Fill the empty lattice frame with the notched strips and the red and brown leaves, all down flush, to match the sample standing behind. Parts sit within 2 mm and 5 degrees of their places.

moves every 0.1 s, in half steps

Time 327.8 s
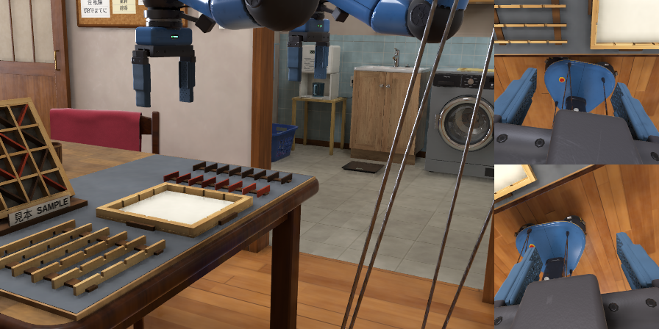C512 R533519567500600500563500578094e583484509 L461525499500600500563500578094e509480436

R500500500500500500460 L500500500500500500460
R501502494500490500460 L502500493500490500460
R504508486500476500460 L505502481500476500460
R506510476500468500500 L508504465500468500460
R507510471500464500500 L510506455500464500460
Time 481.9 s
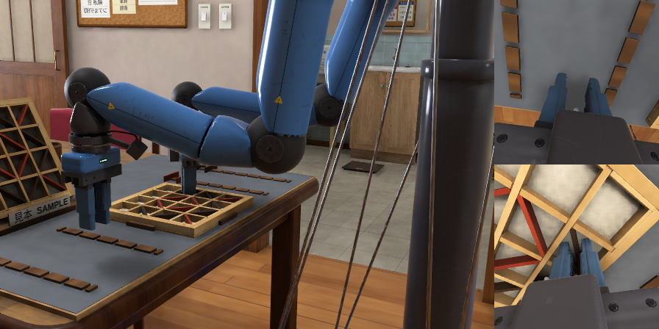C512 R464589568500600500471500596014e544532559 L433576479500600500547500588026e509535463

R500476500
R500454504500498500513
R497460520500486500500
R492476539500474500500
R488488557500468500500
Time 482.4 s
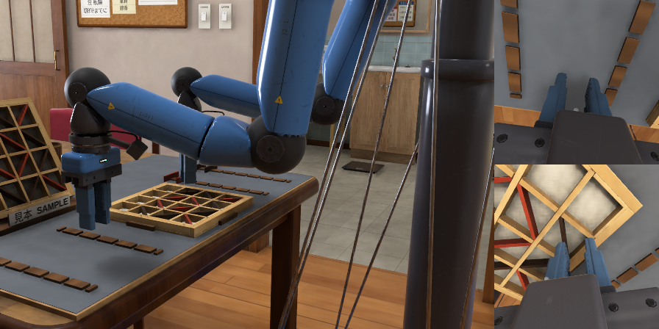C512 R463580574500600500458500591027e542531560 L433576479500600500547500588026e509535463

R487496571500464500500
R485500577502464499500
R486500578502464499500
R488498577500464500500
R487500576501464502500
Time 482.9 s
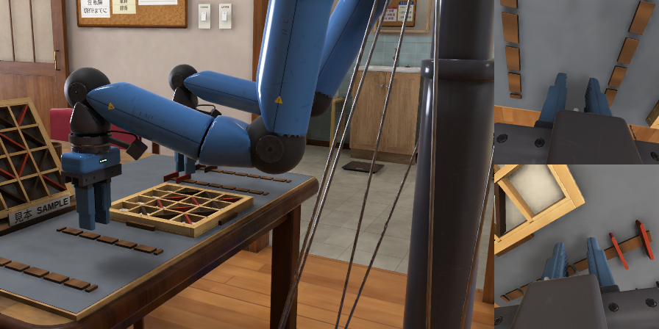C512 R459580595500600499429501571027e535528568 L433576479500600500547500588026e509535463

R485506577501464502500
R486510574500466500500
R490512556502470499500
R494510535503476501500
R498506517501486502500
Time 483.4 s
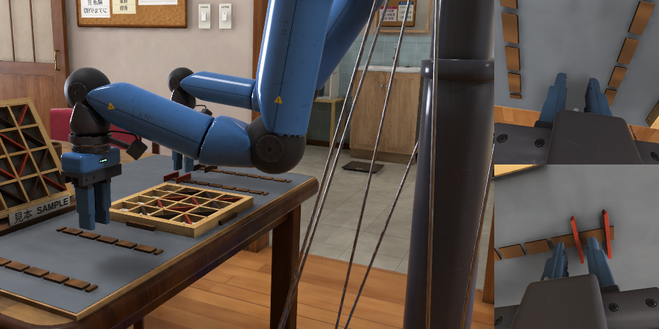C512 R457583611500600500412500548027e529523576 L433576479500600500547500588026e509535463

hold
R500498500
hold
R500502500
R499518498
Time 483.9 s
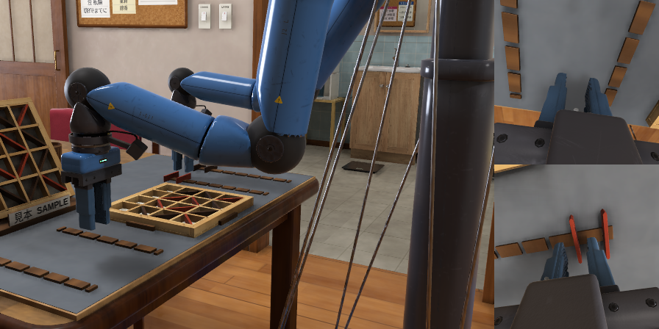C512 R457584611500600500412500548027e529523576 L433576479500600500547500588026e509535463

R499532498
R499528498
R499516498
R500506500
hold
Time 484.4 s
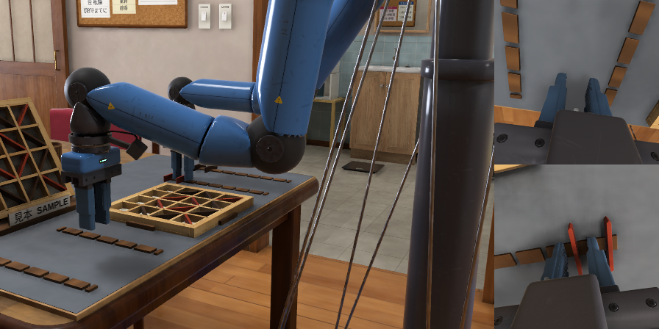C512 R456589611500600500412500548027e528523576 L433576479500600500547500588026e509535463

R502500499500498500473
hold
R500500500500500500500
hold
hold
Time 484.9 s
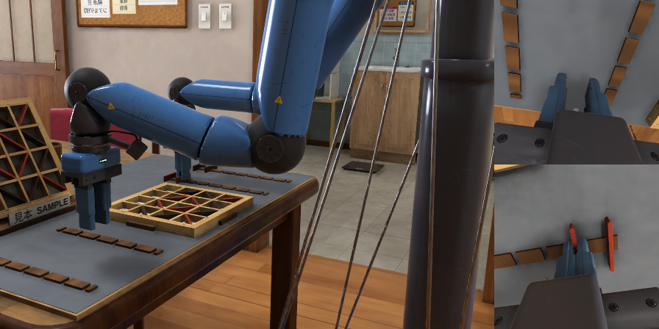C512 R456590611500600500412500547004e528523576 L433576479500600500547500588026e509535463

R500498500
hold
hold
R500478500
R500458496500502500500
R494458476500510500500
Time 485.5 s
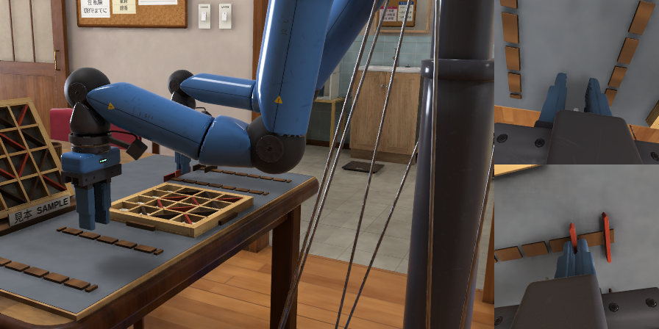C512 R456584610499600500413500549004e529523576 L433576479500600500547500588026e509535463

R486468453500520500500
R476482431500524500500
R470494413499526498500
R468498406499526498500
R468498406500526500500
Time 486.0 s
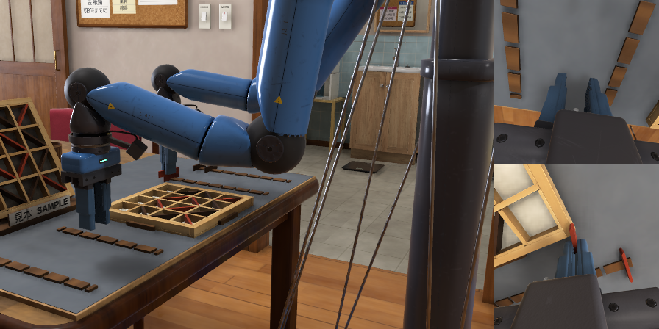C512 R449580588500600500427500568004e526523568 L433576479500600500547500588026e509535463

R469500407498526501500
R468500406498526501500
R468500406500526500500
R468500406500526500500
R469498407498526501500
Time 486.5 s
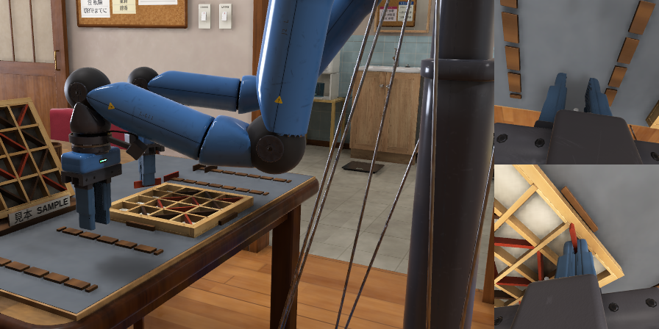C512 R441580564500600501444500583004e520521559 L433576479500600500547500588026e509535463

R471500406498528501500
R469504407498526501500
R471508411500526500500
R478510432500524500500
R485510456498518501500
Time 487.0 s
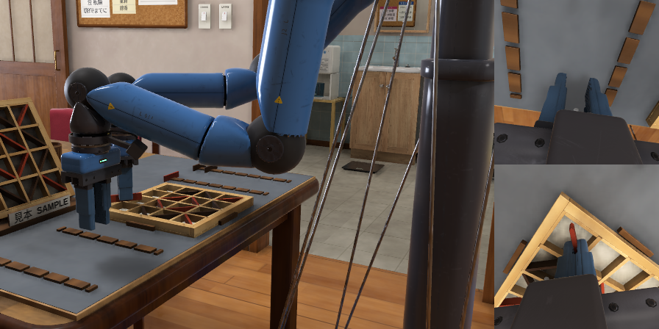C512 R432583539500600500468500595004e511514549 L433576479500600500547500588026e509535463

R494506481498510501500
R499500494
hold
hold
R501506502
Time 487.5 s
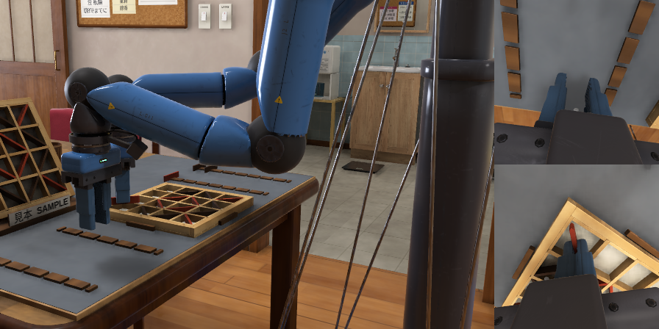C512 R432583537500600500471500596004e510513548 L433576479500600500547500588026e509535463

R501514502
R501516502
R502516499
R500516500
R500514500
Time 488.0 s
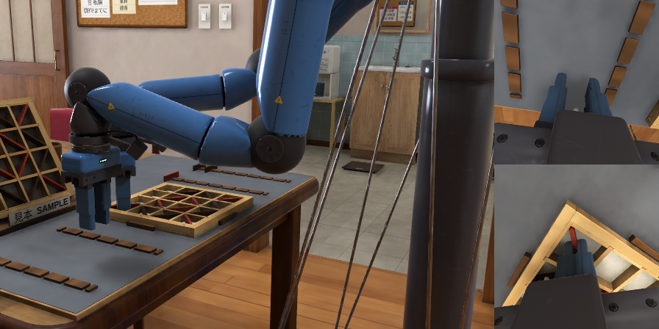C512 R432588538500600500471500596004e509512548 L433576479500600500547500588026e509535463

R500506500
hold
hold
R500500500500500500514
R500500500500500500510
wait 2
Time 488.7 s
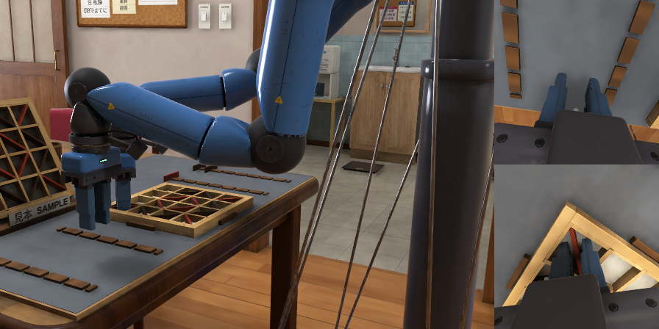C512 R432589538500600500471500596018e509512548 L433576479500600500547500588026e509535463

hold
hold
hold
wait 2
R500476500
R502456504500500500513
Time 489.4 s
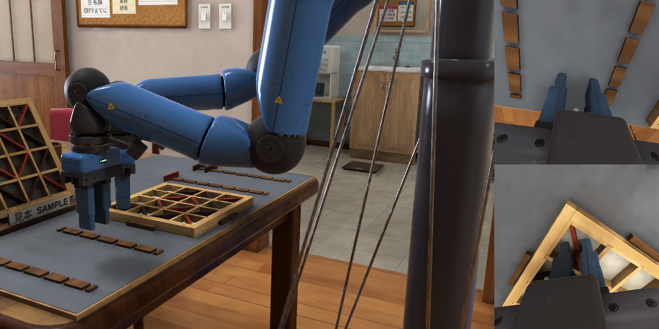C512 R432585538500600500471500596014e510512548 L433576479500600500547500588026e509535463

R510462522500492500500
R521476546500486500500
R528488571500482500500
R535498588500480500500
R538502593502482499500
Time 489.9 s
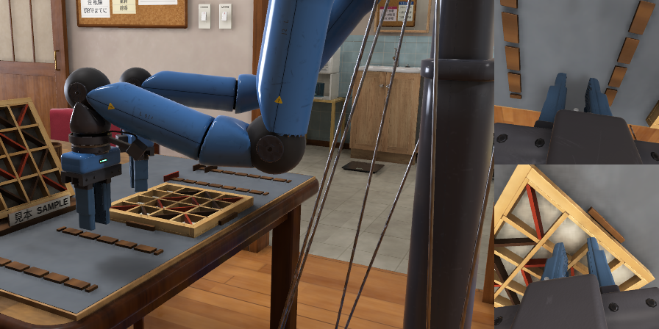C512 R438580552499600500459500591027e518519555 L433576479500600500547500588026e509535463

R538500593502482499500
R535500593500480500500
R536500594500482500500
R536500594502482499500
R537500592502482499500
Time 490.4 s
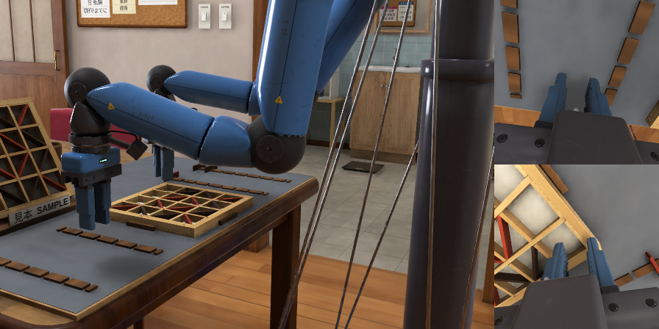C512 R449580581500600500441500581027e527524564 L433576479500600500547500588026e509535463

R538500593500482500500
R535500593500480500500
R536500594502480499500
R538500593502482499500
R538500593502482499500
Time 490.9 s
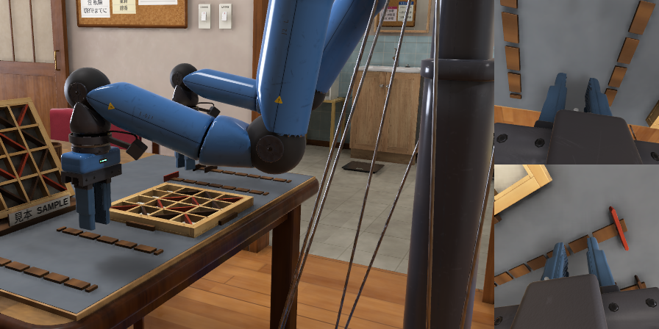C512 R460580607500600500428500569027e532525573 L433576479500600500547500588026e509535463

R535498593502482499500
R535498593500482500500
R536500594500480500500
R536506594503480501500
R535512588502482499500
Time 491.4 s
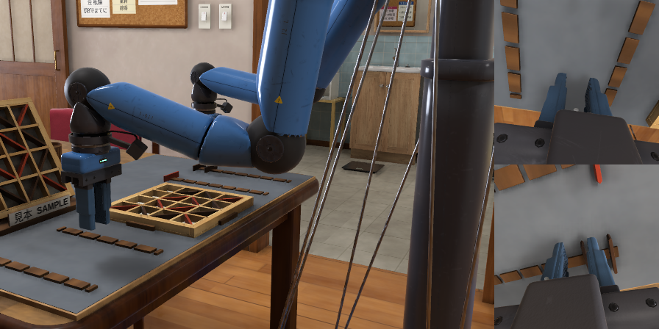C512 R470582634500600500416500554027e533523583 L433576479500600500547500588026e509535463

R528512567500484500500
R519510542500488500500
R509506520503492501500
hold
hold
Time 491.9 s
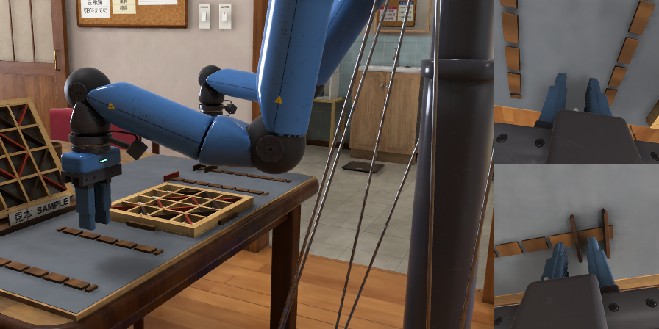C512 R473583642500600500412500547027e533521589 L433576479500600500547500588026e509535463

hold
R499516498
R496532497
R499528498
R500516500
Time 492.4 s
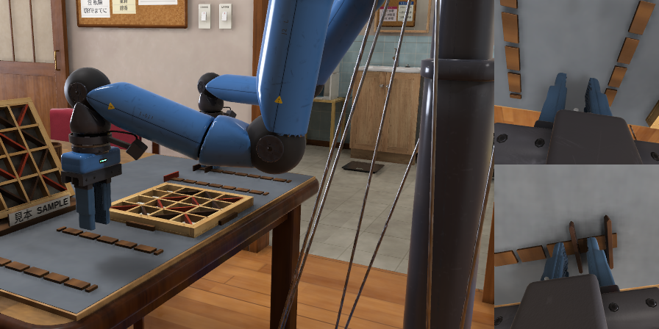C512 R473589642500600500412500547027e533521589 L433576479500600500547500588026e509535463

R500508500
hold
hold
R500498500500500500473
hold
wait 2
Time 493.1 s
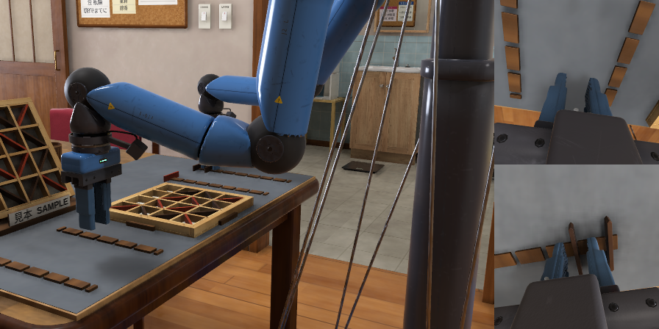C512 R473589642500600500412500547027e533521589 L433576479500600500547500588026e509535463

hold
hold
hold
hold
hold
hold
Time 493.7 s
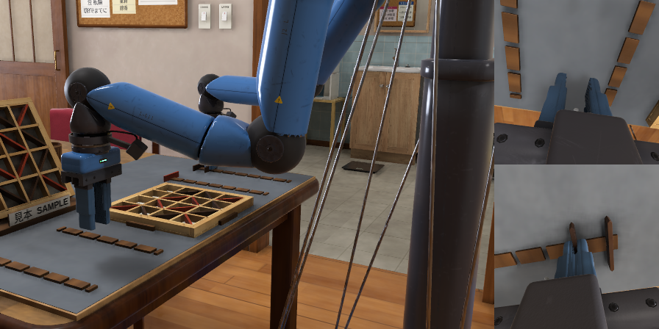C512 R473589642500600500412500547004e533521589 L433576479500600500547500588026e509535463

R500478500
R500458496
R493460474500492500500
R481470449499482498500
R471482422499478498500
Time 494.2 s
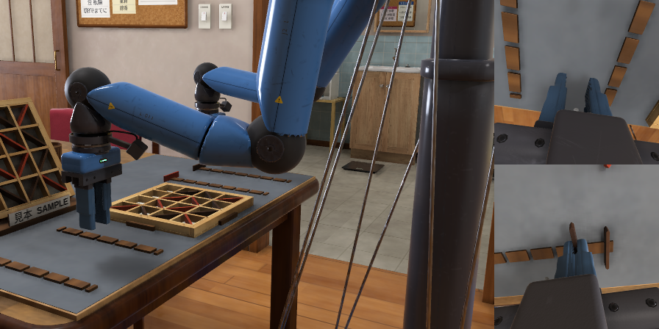C512 R470581634500600501408500539004e533522585 L433576479500600500547500588026e509535463

R465492403500476500500
R462498398498476501500
R462500398498476501500
R462500398500476500500
R462500398500478500500
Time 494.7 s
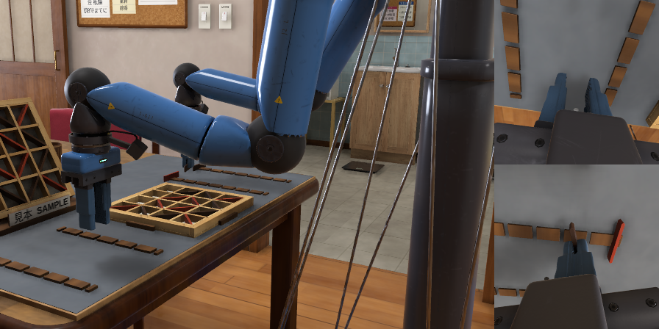C512 R459580605500600501401500517004e533526573 L433576479500600500547500588026e509535463

R462500398498478501500
R464500397497476499500
R462500398500476500500
R462500398500478500500
R462500398498478501500
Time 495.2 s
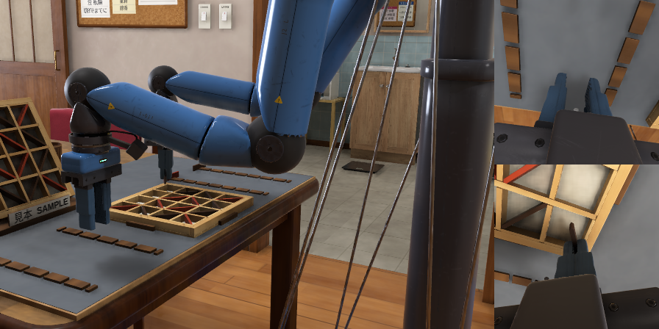C512 R448581576500600501400500495004e528525564 L433576479500600500547500588026e509535463

R462500398498476501500
R462502398498476501500
R464508401498478501500
R475510425500480500500
R483508452500482500500
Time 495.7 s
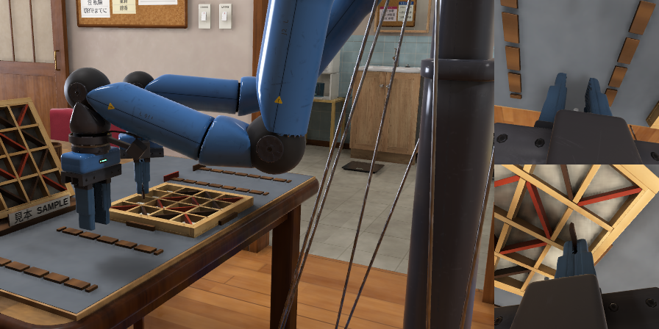C512 R439582552500600501404500473004e520520555 L433576479500600500547500588026e509535463

R492504477
hold
R501500502
hold
hold
R500500500
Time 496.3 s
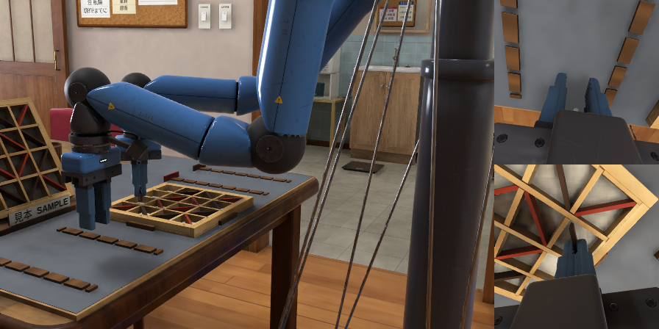C512 R439583550500600500404500471004e518519553 L433576479500600500547500588026e509535463

R500504500
R502510499
R502516499
R502518499
R500516500
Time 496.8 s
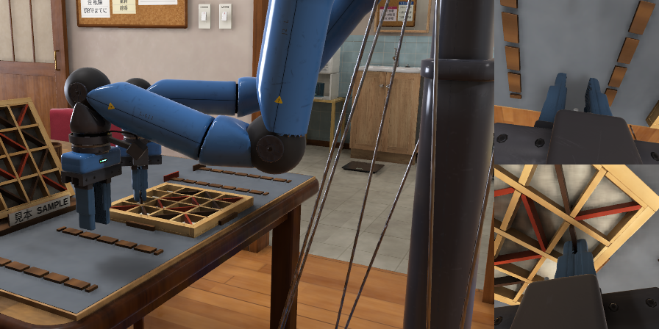C512 R439586550500600500404500471004e518519553 L433576479500600500547500588026e509535463

R500514500
R500510500
hold
hold
R500502500500500500515
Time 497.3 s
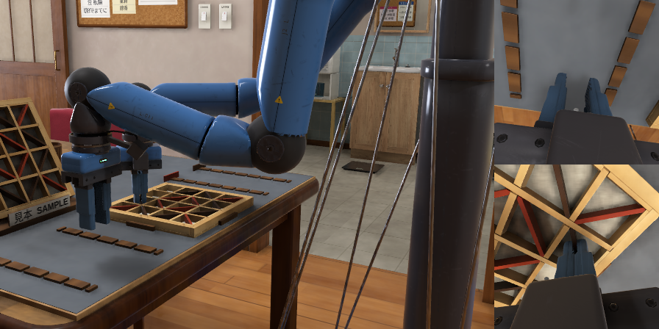C512 R439588550500600500404500471004e518519553 L433576479500600500547500588026e509535463

R500502500500500500510
hold
hold
hold
hold
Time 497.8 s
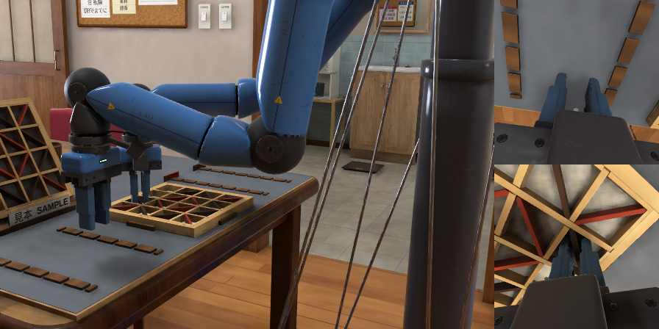C512 R439589550500600500404500471014e518519553 L433576479500600500547500588026e509535463

hold
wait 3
R501476502
R503456505500502500513
R508462523500508500500
R513478545500516500500
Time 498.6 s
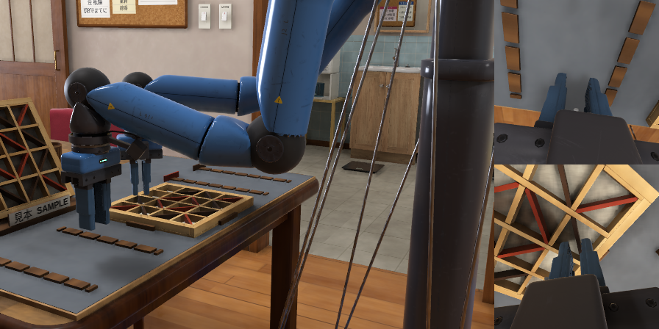C512 R440582552500600500403500474014e520520554 L433576479500600500547500588026e509535463

R519488572500520500500
R523496590499520498500
R525500596499520498500
R525500596500520500500
R525500596500520500500
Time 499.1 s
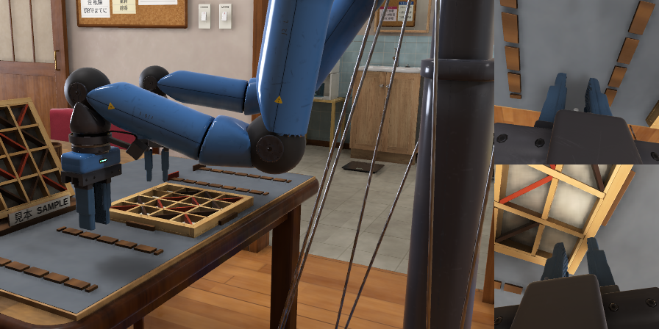C512 R446580576500600499400500493027e525523563 L433576479500600500547500588026e509535463

R525500596502522499500
R524500597502522499500
R525500598500520500500
R526498597501520502500
R525498596503520501500
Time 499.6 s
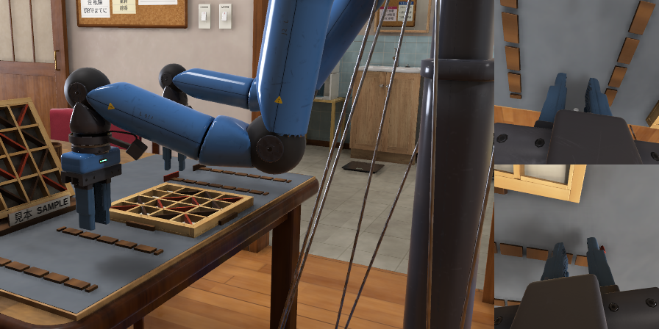C512 R453580603500600499401500514027e527523573 L433576479500600500547500588026e509535463

R525500596502520499500
R525500596500522500500
R525498596500522500500
R525500596502520499500
R524506597502520499500
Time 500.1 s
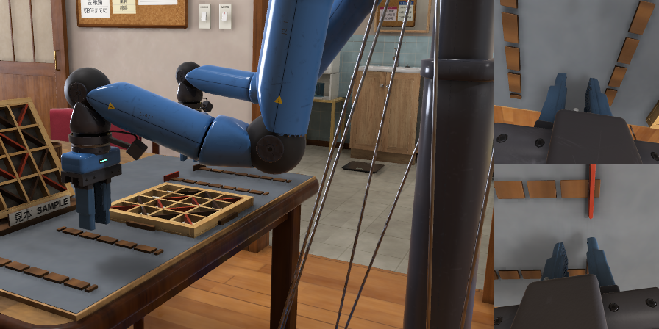C512 R460581630500600500406500533027e526519585 L433576479500600500547500588026e509535463

R523512592500520500500
R518512570500518500500
R513510543502516499500
R506504519
hold
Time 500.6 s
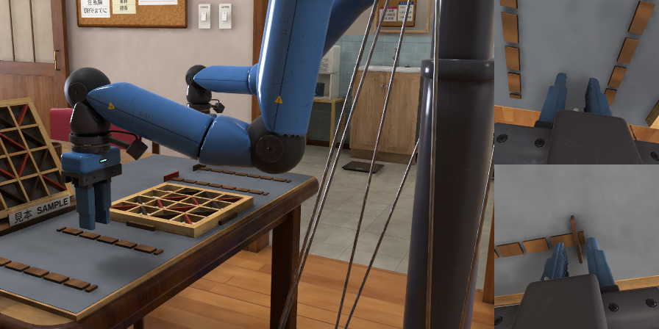C512 R464583646500600500412500547027e524513595 L433576479500600500547500588026e509535463

R500498500
hold
R500504500
R499518498
R498530496
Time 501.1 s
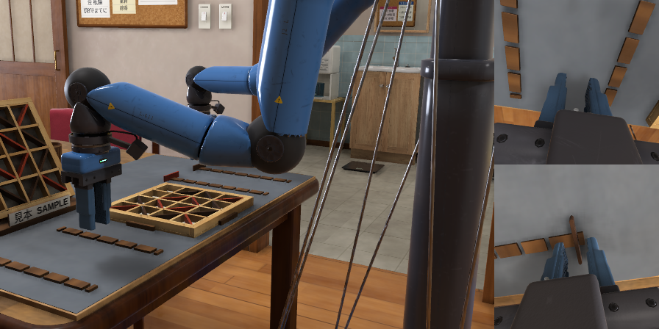C512 R464585646500600500412500547027e524512595 L433576479500600500547500588026e509535463

R499528498
R500516500
R500506500
hold
hold
R500498500500500500473
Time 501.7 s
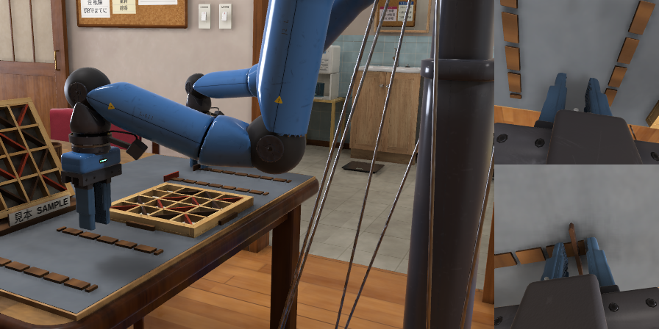C512 R464589646500600500412500547027e523511596 L433576479500600500547500588026e509535463

hold
hold
hold
hold
hold
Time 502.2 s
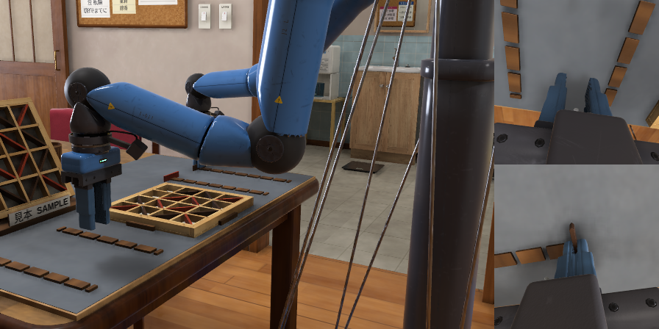C512 R464589646500600500412500547004e523511596 L433576479500600500547500588026e509535463

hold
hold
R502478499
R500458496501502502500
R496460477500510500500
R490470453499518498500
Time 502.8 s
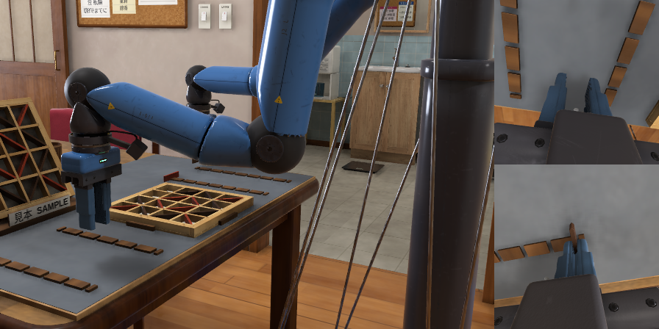C512 R464583644500600500413500550004e525514593 L433576479500600500547500588026e509535463

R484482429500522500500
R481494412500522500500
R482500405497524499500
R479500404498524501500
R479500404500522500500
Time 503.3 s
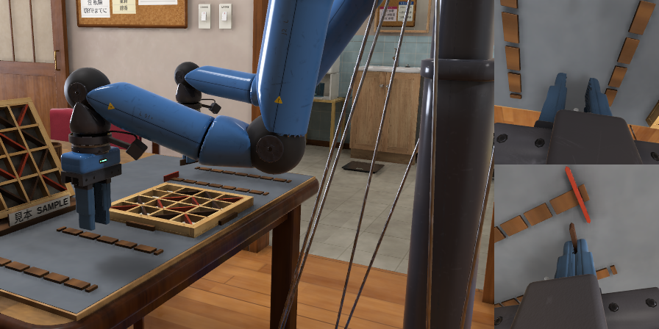C512 R458580621500600500427499568004e528521580 L433576479500600500547500588026e509535463

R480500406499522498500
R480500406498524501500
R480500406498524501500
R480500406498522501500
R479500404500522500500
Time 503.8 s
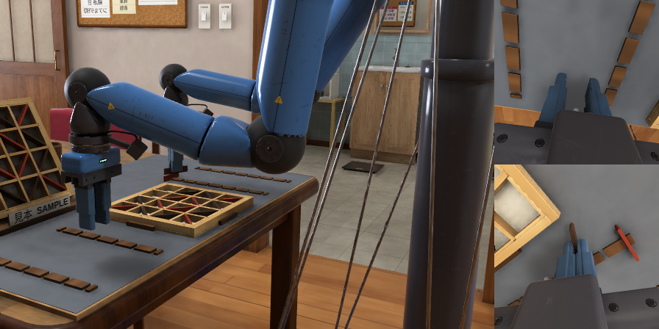C512 R453580594500600500444500583004e529525569 L433576479500600500547500588026e509535463

R480500406500524500500
R480500406497524499500
R478504407497524499500
R478508411500522500500
R485510431500520500500
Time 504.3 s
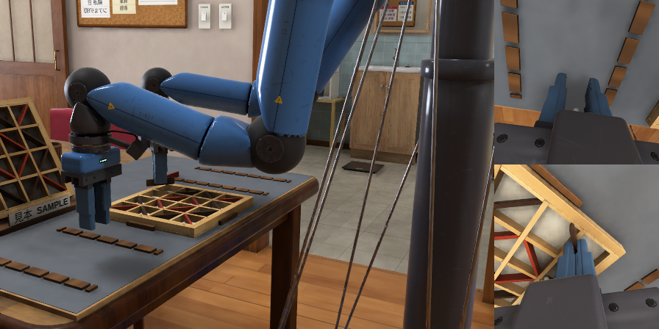C512 R447581568500600501464500593004e526524560 L433576479500600500547500588026e509535463

R492510456498516501500
R496506480498510501500
hold
hold
hold
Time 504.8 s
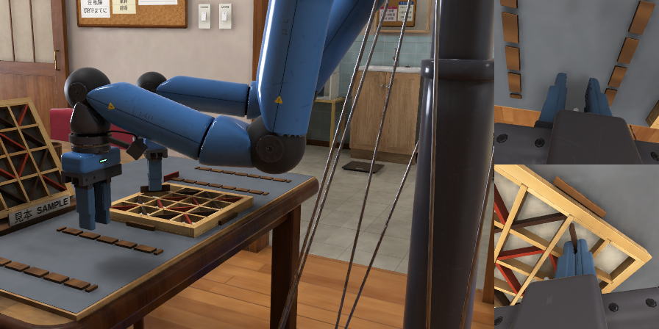C512 R445583562500600500472500596004e525524558 L433576479500600500547500588026e509535463

R500506500500498500500
R501514502
R499516503
R500516500
R500516500
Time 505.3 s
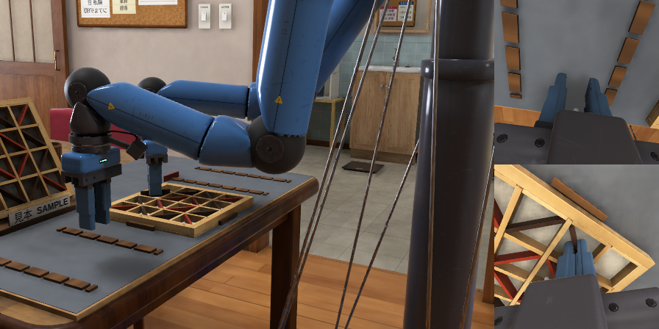C512 R445586562500600500471500596004e525523558 L433576479500600500547500588026e509535463

R500514500
R500506500
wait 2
R500502500500500500514
R500502500500500500510
hold
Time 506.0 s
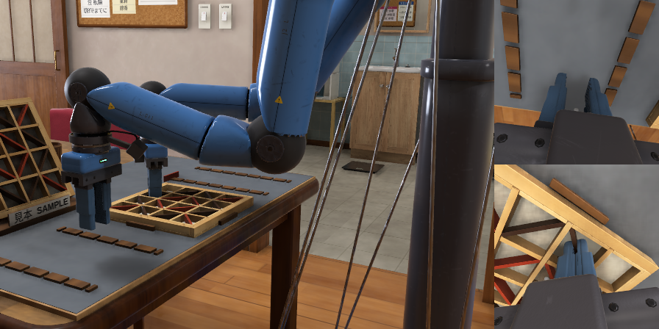C512 R445588562500600500471500596005e525523558 L433576479500600500547500588026e509535463

hold
hold
hold
hold
hold
R500476500
